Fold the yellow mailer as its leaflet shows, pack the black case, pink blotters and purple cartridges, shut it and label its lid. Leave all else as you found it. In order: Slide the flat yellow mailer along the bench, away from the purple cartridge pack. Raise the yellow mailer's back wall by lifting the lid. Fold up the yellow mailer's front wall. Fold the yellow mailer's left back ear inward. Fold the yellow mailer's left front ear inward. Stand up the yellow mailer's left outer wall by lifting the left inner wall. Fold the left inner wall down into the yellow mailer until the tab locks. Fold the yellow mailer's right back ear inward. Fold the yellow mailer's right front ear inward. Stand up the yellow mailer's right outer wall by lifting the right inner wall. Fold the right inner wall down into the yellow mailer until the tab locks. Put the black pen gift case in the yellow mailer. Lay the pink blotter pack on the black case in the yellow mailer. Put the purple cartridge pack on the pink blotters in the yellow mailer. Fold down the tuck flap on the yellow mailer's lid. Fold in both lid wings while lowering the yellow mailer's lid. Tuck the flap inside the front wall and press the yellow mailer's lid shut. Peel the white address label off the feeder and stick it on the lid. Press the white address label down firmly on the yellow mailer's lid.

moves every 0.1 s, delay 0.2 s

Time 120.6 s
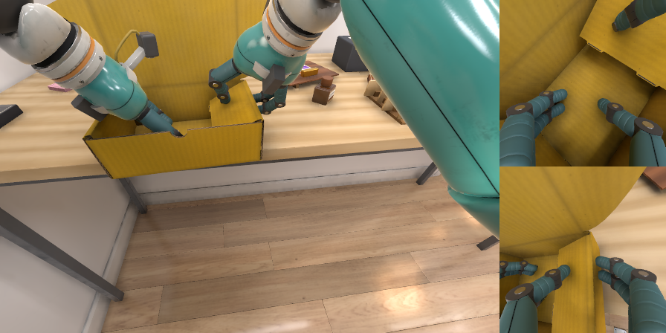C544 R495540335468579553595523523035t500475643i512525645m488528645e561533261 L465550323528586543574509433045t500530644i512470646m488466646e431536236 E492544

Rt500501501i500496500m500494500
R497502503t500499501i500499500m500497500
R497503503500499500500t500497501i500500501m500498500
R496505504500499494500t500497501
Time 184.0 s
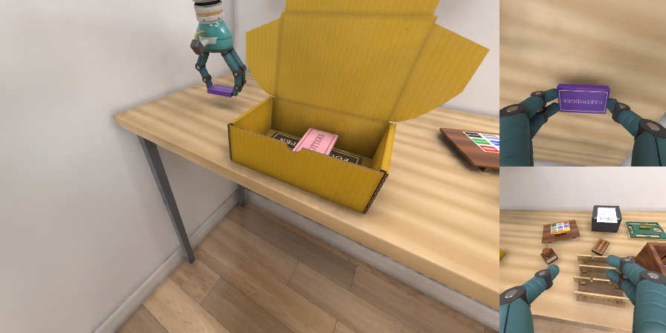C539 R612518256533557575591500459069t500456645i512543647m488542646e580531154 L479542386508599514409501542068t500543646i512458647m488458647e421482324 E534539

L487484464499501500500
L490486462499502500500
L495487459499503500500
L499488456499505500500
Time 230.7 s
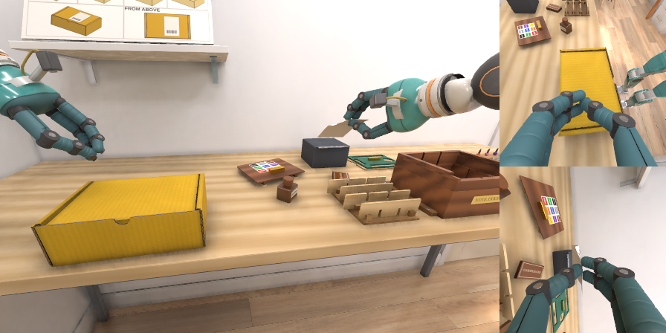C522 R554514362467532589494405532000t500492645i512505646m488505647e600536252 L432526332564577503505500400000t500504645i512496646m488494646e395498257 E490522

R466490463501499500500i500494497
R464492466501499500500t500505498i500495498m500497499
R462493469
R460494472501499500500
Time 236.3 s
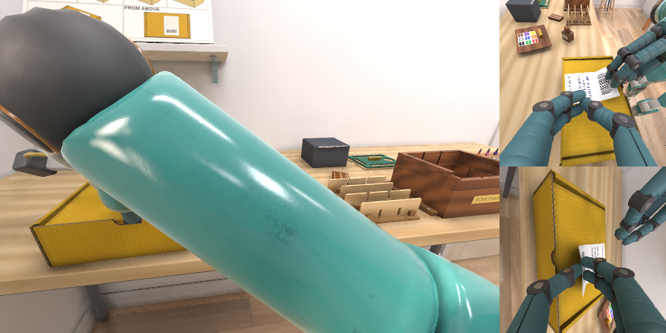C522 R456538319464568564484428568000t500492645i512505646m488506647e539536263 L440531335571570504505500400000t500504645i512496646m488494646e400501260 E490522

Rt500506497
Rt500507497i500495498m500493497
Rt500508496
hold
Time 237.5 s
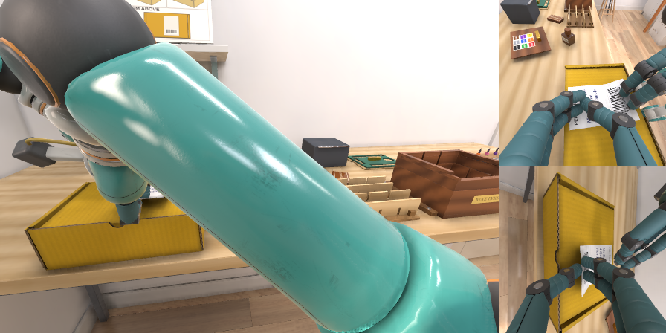C522 R456539317464574557481434573000t500491645i512505646m488506647e537535263 L451537338572570504505500400000t500504645i512496646m488494646e407504262 E490522

hold
hold
L500503500
R500500500 L500505500t500498499
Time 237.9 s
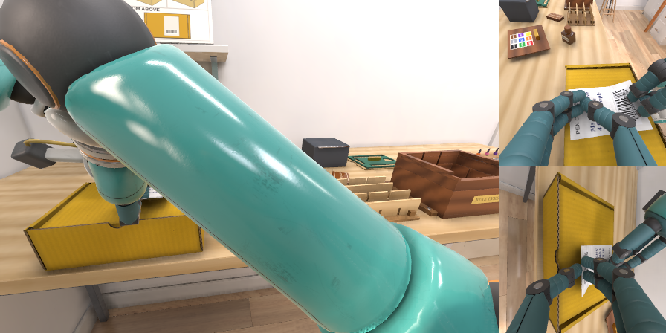C522 R456539317464574557480434573000t500491645i512505646m488506647e537535263 L453540339572570504506500400000t500504645i512496646m488495645e408505263 E490522

L500507499
L500509499i500503499
hold
L499510498
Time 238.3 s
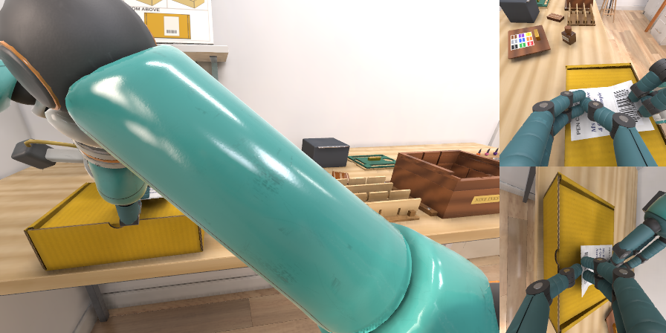C522 R456539317464574557480434573000t500491645i512505646m488506647e537535263 L453540339572569504506501400000t500504645i512496646m488496644e408505263 E490522

L499510498i500502499
hold
hold
R500498502t500504498i500497499m500497499 L499510498
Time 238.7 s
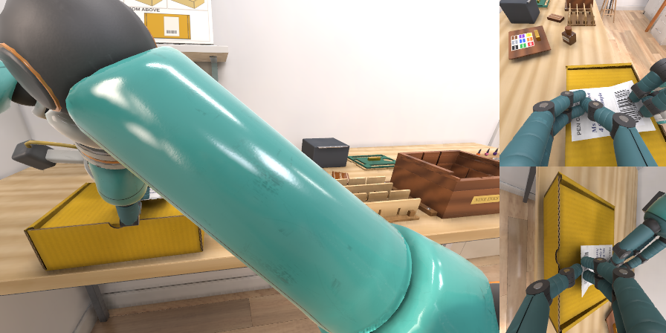C522 R456539317464574557480434573000t500491645i512505646m488506647e537535263 L453540339572569505505501400000t500504645i512496646m488496644e408505263 E490522

R499497503t500501500i500499500m500499500
R499497504t500498500i500502500m500502500
R499497504t500497500i500503500m500503500
Rt500496500i500505500m500505500
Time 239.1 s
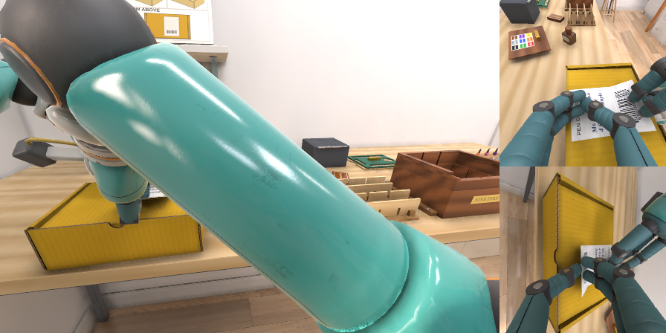C522 R456538318464574557480434573000t500491646i512506647m488507647e536535264 L453540340572569505506501400000t500504645i512496646m488496644e408505263 E490522

R499499502t500492500i500508500m500508500
Rt500492500i500507500
Rt500493500
Ri500503500
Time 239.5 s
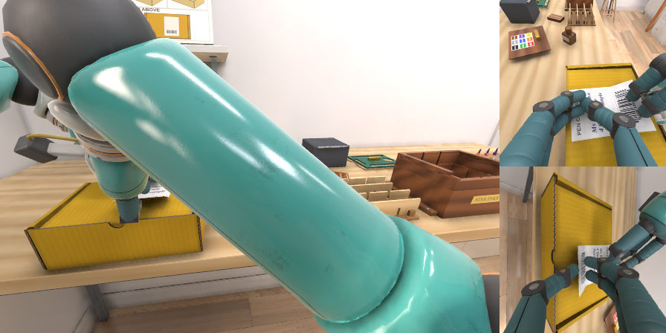C522 R456538319464574557480434573013t500483646i512513646m488514647e536534264 L453540339572569505505501400000t500504645i512496646m488496644e408505263 E490522

R500499498
R501499495 Lt500498499
R501499493
R501499493t500500499 L499510498
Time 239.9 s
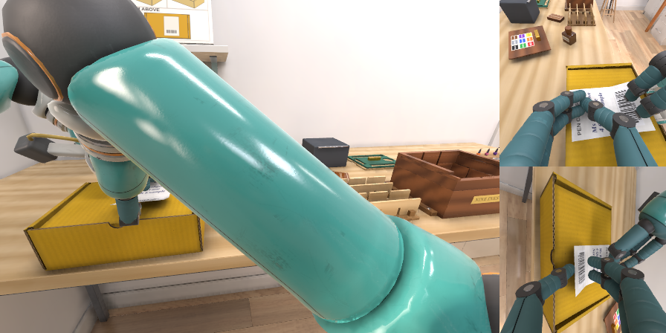C522 R456538318464574557480434573018t500480646i512515646m488515647e536534264 L453540339572569504505501400000t500505645i512496646m488498643e408505263 E490522

R501499493 Lm500496503
R502500494t500503500 Lt500498499
R501500495
R501500496 L499511499
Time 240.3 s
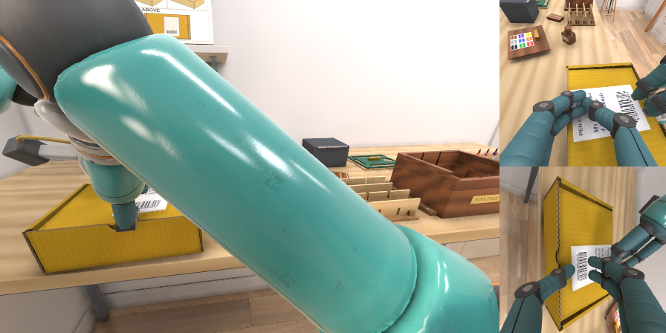C522 R456537315464574557480434573018t500481645i512515646m488516647e537535263 L453540339572569504505501400000t500505645i512497646m488498643e408505263 E490522

R501500496
R501500495t500501500
R501499495 Lm500495503
R501499496 Lt500498499
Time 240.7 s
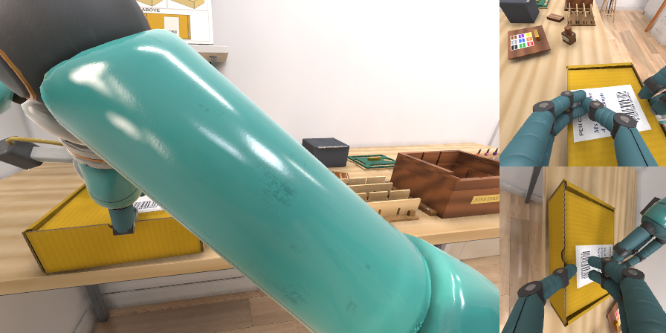C522 R457537313464574557480434573016t500483645i512515646m488516647e537536262 L453540339572569504505501400000t500505645i512497646m488498643e408505263 E490522

R501500497
hold
hold
hold
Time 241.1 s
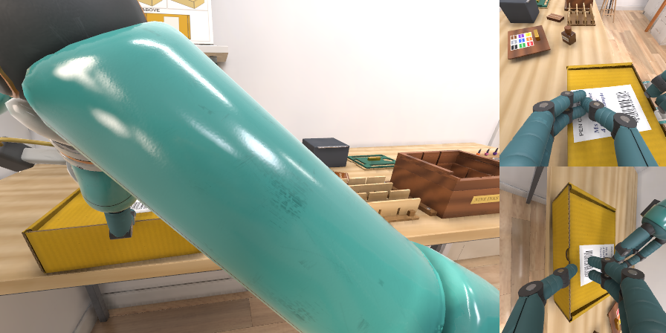C522 R458537311464574557480434573015t500483645i512515646m488516647e537537261 L453540339572569504505501400000t500505645i512497646m488498643e408505263 E490522

hold
hold
R499500502 Lt500499499
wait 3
R503495501 Lm500494503
R509490503 L498511499
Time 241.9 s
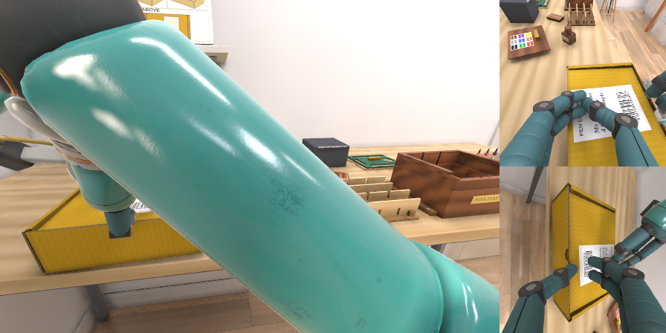C522 R457537311464574557480434573015t500483645i512515646m488516647e537537261 L453540339572569504505501400000t500506644i512497646m488498642e408505263 E490522

R520493516498502500500
R530501530496503499500
R532505538495503499500e519495515 L498511499
R528507536495503499500
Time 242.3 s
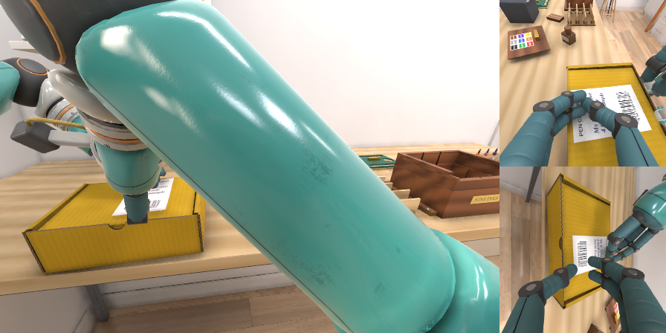C522 R465534317466575556482436575015t500483645i512515646m488516647e541536264 L453540339572569504505501400000t500506644i512497646m488498642e408505263 E490522

R516512523
R505517508 L498512498
R500512501
hold
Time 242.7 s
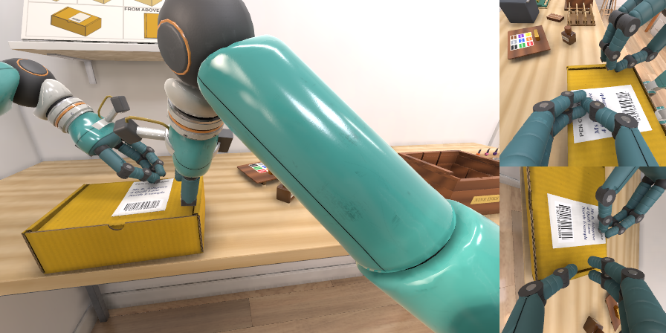C522 R473539327468578553483440578014t500485645i512515646m488516647e546536267 L453540339572569504505501400000t500506644i512497646m488498642e408506263 E490522

R500504501t500497501
Rt500496502
Rt500495502
R499506502t500494503
R499509502t500493503
R500510502t500492503
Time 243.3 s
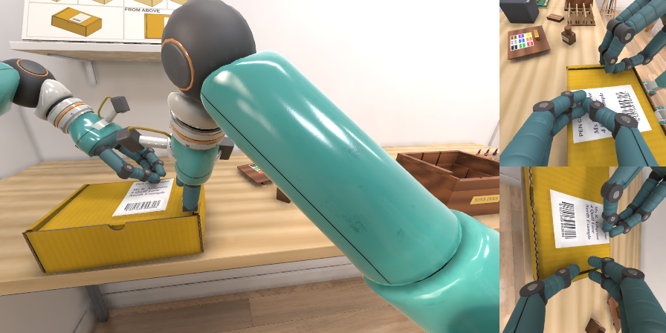C522 R473539327468578554483439578012t500487644i512515646m488516647e546536266 L453540339572569505505501400000t500506644i512497646m488498642e408506263 E490522

R500510502t500490504
R500510503t500488505
R500510503t500486505
Rt500484506 Lm500496504
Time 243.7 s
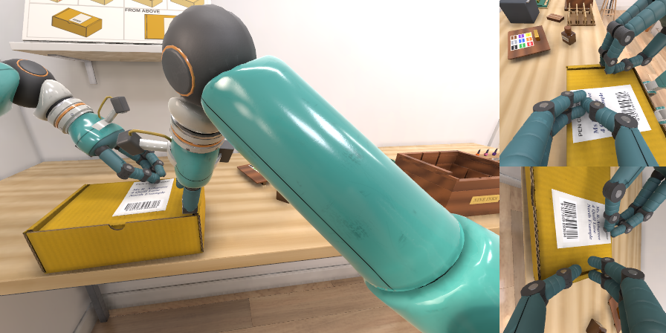C522 R473540327467578554483439578008t500490643i512515646m488516647e547537266 L453540340572569505505501400000t500506644i512497646m488497642e408506263 E490522

Rt500482506
Rt500480507
Rt500479507 L498512499
R500510503t500478507 L497512498
R500511503t500476507 L491510494
R500512503t500475507 L485508488497500501500
Rt500474507 L486509484t500498500m500498502
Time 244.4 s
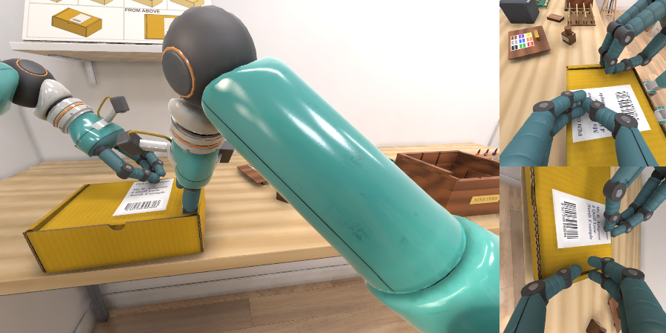C522 R473540327467577554484439577009t500490643i512515646m488516647e547537266 L452540339572569505505501400000t500506644i512497646m488495644e407506263 E490522

Rt500473507 L493509481m500500501
Rt500472507 L499509477
Rt500471507 L502509474
Rt500471507 L504509472
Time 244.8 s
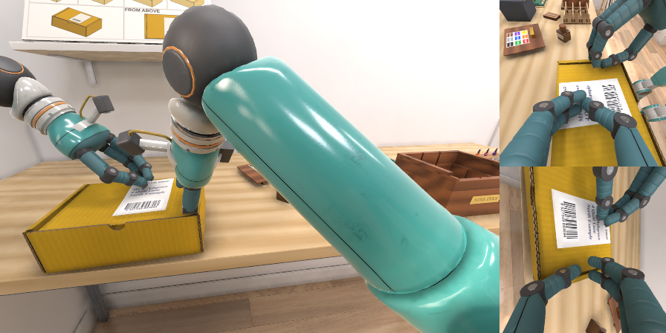C522 R473540327467577554484439577010t500489643i512515646m488516647e547537266 L450540332572570505506501400000t500505645i512497646m488490646e402510256 E490522

Rt500471507 L504509472m500506499
R500513502t500471507 L504509474
R500512502t500470507 L504508478
L510508484i500503499
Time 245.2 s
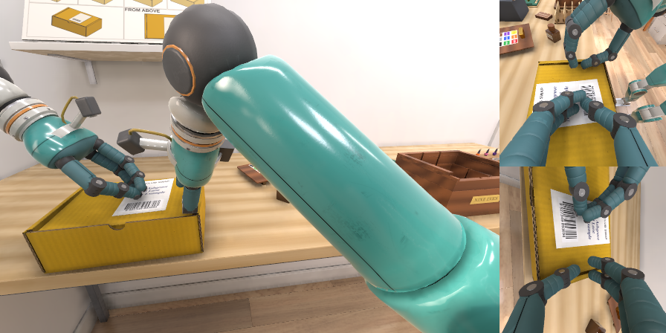C522 R473540327467577554484439577011t500487643i512515646m488516647e547537266 L452540321572570505506501400000t500505645i512497646m488487647e397516247 E490522

L517508490i500502499
L521506500
Rt500471506 L517505509
R500513501 L509505514
